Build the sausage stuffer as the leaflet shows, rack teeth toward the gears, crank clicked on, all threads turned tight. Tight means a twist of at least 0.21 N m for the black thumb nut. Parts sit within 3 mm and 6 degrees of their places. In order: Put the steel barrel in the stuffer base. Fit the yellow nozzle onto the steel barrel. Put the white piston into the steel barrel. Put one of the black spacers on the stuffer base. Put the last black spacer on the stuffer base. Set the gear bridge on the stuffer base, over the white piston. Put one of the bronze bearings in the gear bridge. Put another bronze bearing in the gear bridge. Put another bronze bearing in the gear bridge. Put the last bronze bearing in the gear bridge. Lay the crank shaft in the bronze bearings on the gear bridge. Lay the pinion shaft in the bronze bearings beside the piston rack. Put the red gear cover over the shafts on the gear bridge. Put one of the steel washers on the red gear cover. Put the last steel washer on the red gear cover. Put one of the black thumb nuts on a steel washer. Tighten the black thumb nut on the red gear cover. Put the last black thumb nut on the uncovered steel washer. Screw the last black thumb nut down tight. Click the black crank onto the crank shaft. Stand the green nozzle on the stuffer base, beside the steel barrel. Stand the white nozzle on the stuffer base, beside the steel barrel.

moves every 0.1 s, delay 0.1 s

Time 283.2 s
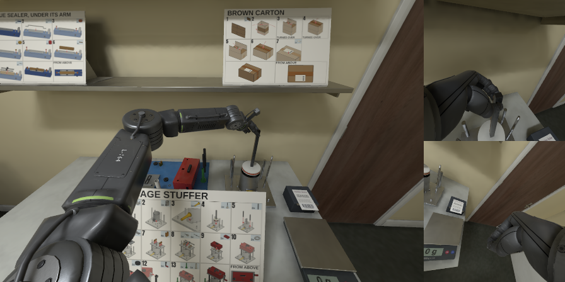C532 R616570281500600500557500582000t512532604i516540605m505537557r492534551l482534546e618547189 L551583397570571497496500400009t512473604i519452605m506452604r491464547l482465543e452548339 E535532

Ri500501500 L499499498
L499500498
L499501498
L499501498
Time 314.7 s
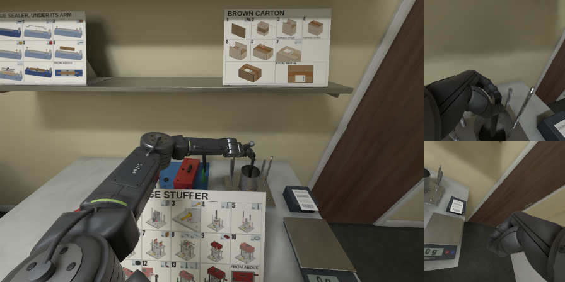C532 R616571281500600500557500582000t512532604i516540605m505537557r492534551l482534546e618547190 L551618398569573496494500400015t512476604i519448605m506448605r491464547l482465543e456566340 E535532

Lm499493500r500501503l500501504
Lr500501506l500501503
hold
Ri500501500 Ll500500501
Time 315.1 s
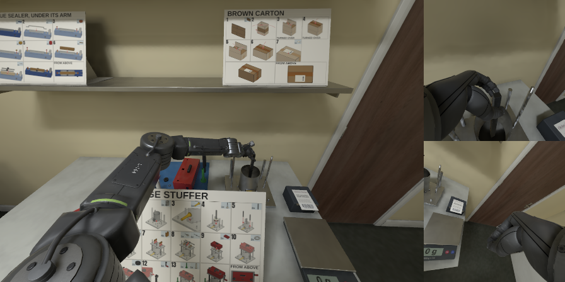C532 R616571281500600500557500582000t512532604i516540605m505537557r492534551l482534546e618547190 L551618398568573496494500400028t512481604i520441605m505440605r492466553l482467547e456566340 E535532

Lr500500502l500500501
Ll500500501
Ll500500501
Ll501500501
Ri500501500 Ll501500501
Rt500502499i500503500 Ll500500501
Rt500492502i499515504m500500501 Ll500500501
Rt500477503i497534503m500499503r500500501
Rt500465501i497540500m500499504r500500502l500500501
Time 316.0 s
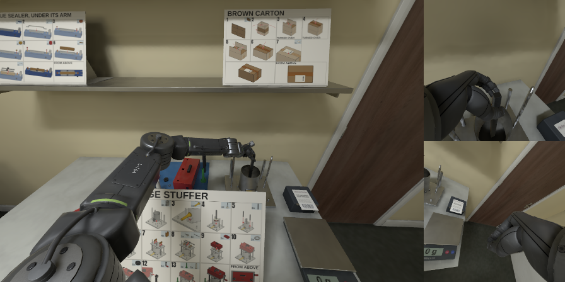C532 R616571281500600500557500582000t512531604i516543606m505537557r492534551l482534546e618547190 L551618398568573496494500400028t512481604i520441605m505440605r492466556l482467549e456566340 E535532

Rt501465497i499534496m500500504l501499502
Ri500521495r500500502l501499503
Rt501488497i500513496r500500502
hold
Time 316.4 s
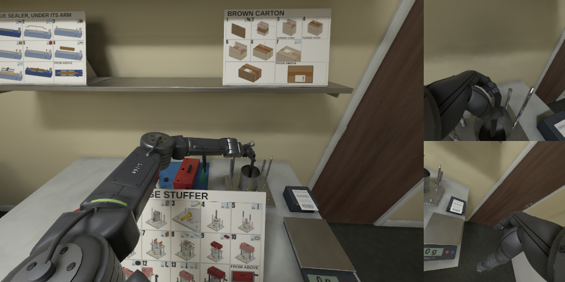C532 R616571281500600500557500582054t512493604i514583606m505537562r492534553l482533548e618547190 L551618398568573496494500400028t512481604i520441605m505440605r492466556l482467550e456566340 E535532

Rt500499500i499504499r500500501l500500501
hold
hold
hold
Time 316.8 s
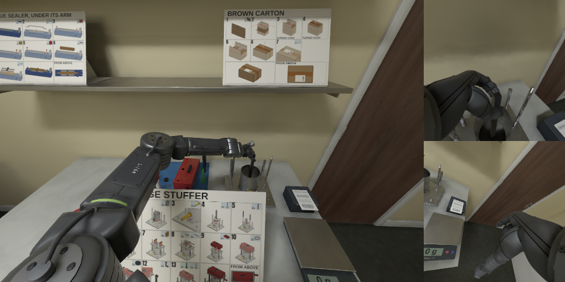C532 R616571281500600500557500582062t513488603i513589604m505537562r492534555l482533550e618547190 L551618398568573496494500400028t512481604i520441605m505440605r492466556l482467550e456566340 E535532

R507500498503504500500t500506502i500495502 L493492499
R517501497506508501500t500510500i500490499e498499491 L485485499
R529502496510513502500t500512496i500485491 L475474497501502502500
R537502495513517502500t500512490i500487488e497502489 L468467492502504504500e469474498
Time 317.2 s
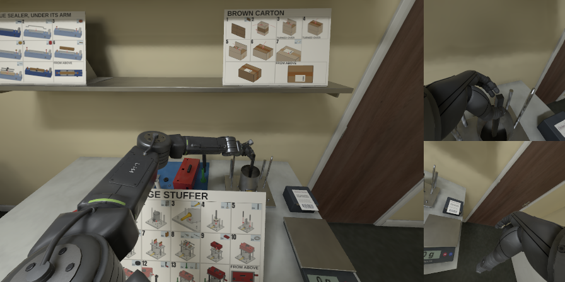C532 R619571281500600503561498579049t512497604i513580605m505537562r492534555l482533550e618547188 L549615398568573496494500400028t512481604i520441605m505440605r492466556l482467550e454565340 E535532

R541503495515519502500t500511487i500490488e498511485 L465463482503507509500
R543504495516520502500t501510490i500497494e498513485 L466462473504510514500
R544505495516520503500t500504495i500497498e498512487 L466463467505512517500
R544504495516521503500t500503498i500497500 L468464464506514519500
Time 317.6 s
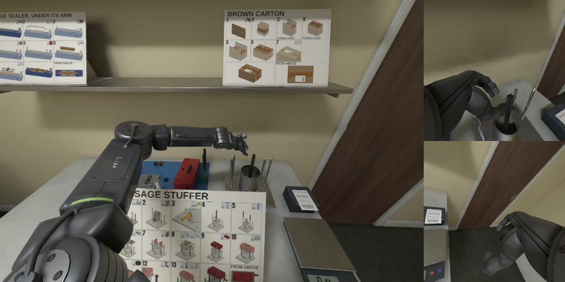C532 R633572280499598519576488564029t513511591i513568591m505537562r492534555l482533550e617550183 L538604392560580495487503401028t512481604i520441605m505440605r492466556l482467550e443557339 E535532

R545504495516521502500t500502499i500499500 L468465463506514519500
R544504495516521502500t500505499i500497499m500500499r500500499l500500499 L468465462506514519500
R544504495516521502500t500501500i500499500m500499500r500499500l501500500 L467465462505514519500
R543504496516520502500t500502500i501496500m500500499r500500499l500500499 L467464462505514519500
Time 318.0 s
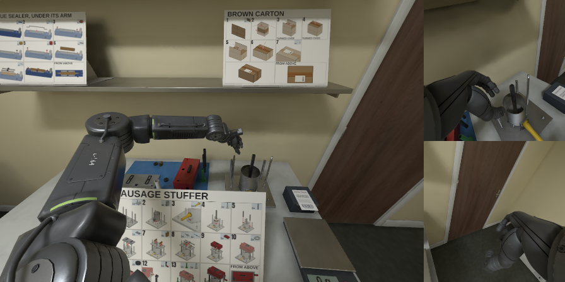C532 R648574280502593536589482542024t513514590i513565591m505537562r492534555l482533550e616553180 L527593381542590494472507404028t512481604i520441605m505440605r492466556l482467550e432549335 E535532

R538504496515518502500t500499501i500500501m500500501r500500501l500500501 L467464463505514520500
R531503497512515501500t500501500i500498500m500501500l500500501 L468465463506514520500e481484487
R520502497508510500500t500499500i499501500m500500501 L468465463506514520500e483484487
R510501498504506500500i500501500 L468466463506514519500
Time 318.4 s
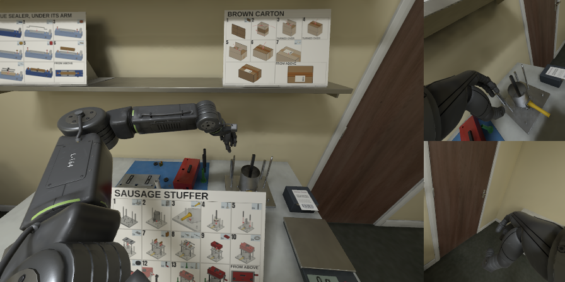C532 R660575279508587549596479521023t513515591i513563591m505537562r492534555l482533550e616555179 L516582370521598496457505410028t512481604i520441605m505440605r492466556l482467550e424544331 E535532

L471469467505513517500
L475475472504511515500
L484483482
L491491490
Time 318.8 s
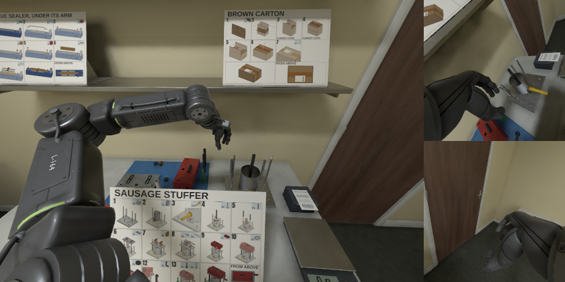C532 R662575279510586551596479517024t513514590i513565591m505537563r492534556l482533550e617555179 L507573360504600500444502417028t512481604i520441605m505440605r492466556l482467550e418541327 E535532

hold
hold
hold
hold
B500499503
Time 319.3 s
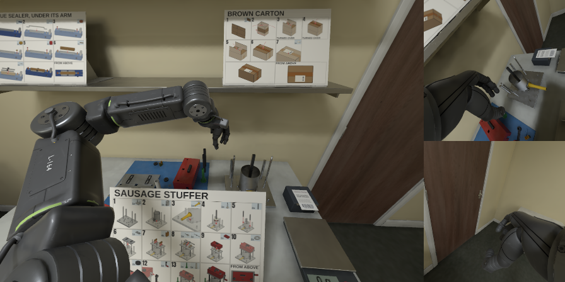C532 R662575279510586551596479517024t513514590i513565591m505537563r492534556l482533550e617555179 L506571358500600500443500418028t512481604i520441605m505440605r492466556l482467550e418540326 E535532

B501496513
B502492527
B502488541
B503484553
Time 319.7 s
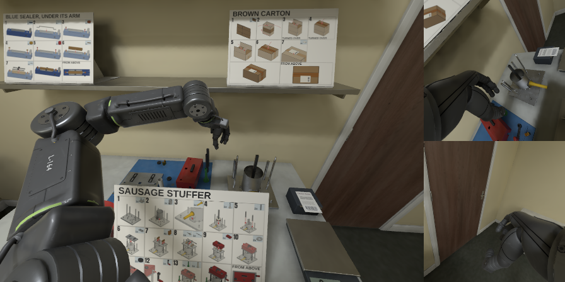C532 R662575279510586551596479517024t513514590i513565591m505537563r492534556l482533550e617555179 L506571359501600500443500418028t512481604i520441605m505440605r492466556l482467550e418540326 E535532

B504481562
B504479569
B505478573
B505478575
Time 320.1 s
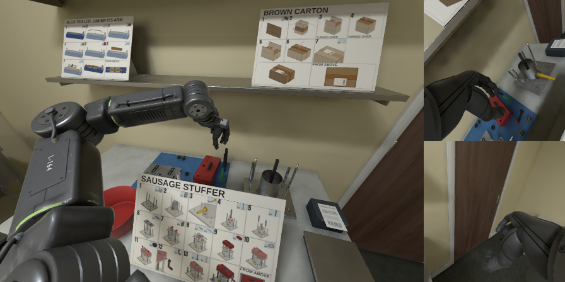C532 R662575279510586551596479517024t513514590i513565591m505537563r492534556l482533550e617555179 L506571359500600500443500418028t512481604i520441605m505440605r492466556l482467550e418540326 E535532

B505479573
B504480567
B504482559
B503485549
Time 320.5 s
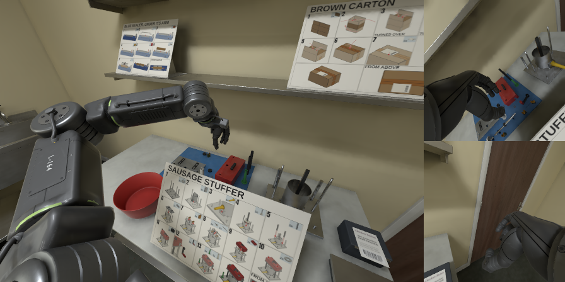C532 R662575279510586551596479517024t513514590i514565591m505537563r492534556l482533550e617555179 L506571359500600500443500418028t512481604i520441605m505440605r492466556l482467550e418540326 E535532

B502489537
B501493523
B501497511
B500497510
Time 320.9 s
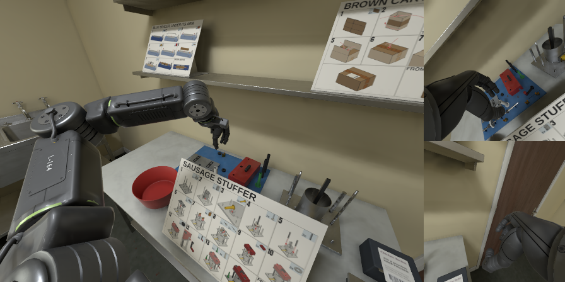C532 R662575279510586551596479517024t513514590i514565591m505537563r492534556l482533550e616555180 L506571358500600500443500418028t512481604i520441605m505440605r492466556l482467550e417540326 E535532

B498494521
B497489536
B497485549
B497482560
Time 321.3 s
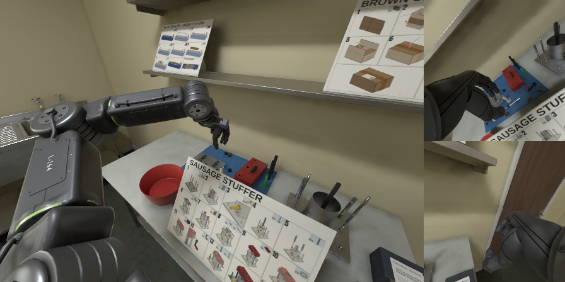C532 R662575279510586551596479517024t513514590i514565591m505537563r492534556l482533550e617555179 L506572358501600500443500418028t512481604i520441605m505440605r492466556l482467550e418540326 E535532

B496480568
B496478572
B496478574
B496479572
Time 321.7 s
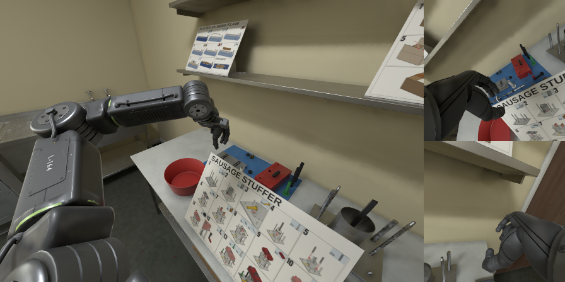C532 R662575279510586551596479517024t513514590i514565591m505537563r492534556l482533550e617555179 L506571358500600500443500418028t512481604i520441605m505440605r492466556l482467550e418540326 E535532

B496480566
B496482558
B497486547
B498490534
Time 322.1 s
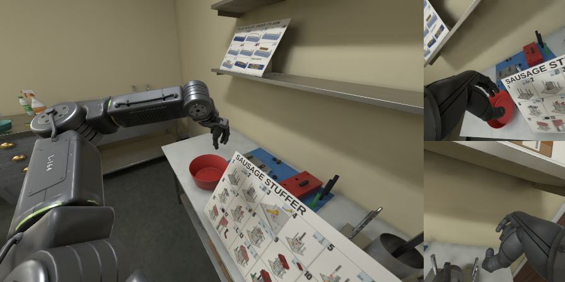C532 R662575279510586551596479517024t513514590i514565591m505537563r492534556l482533550e617555180 L506571359501600500443500418028t512481604i520441605m505440605r492466556l482467550e418540326 E535532

B499494519
B499498509
B498498512
B495494525
